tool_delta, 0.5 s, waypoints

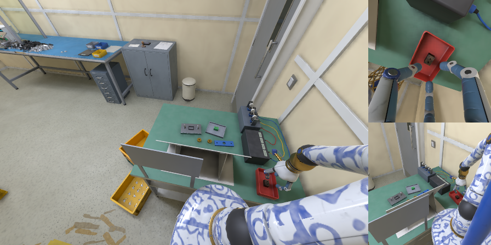R 450 672 216, 0 100 0, 95 0 -31, 45, tips 0 -27 147, 28 16 147, -28 16 147. Base. Head 11 49. Camera 766, 0 75 66, 100 0 0

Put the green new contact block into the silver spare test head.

R588470438500500457506t500493500i501501500m499501500 B500500500
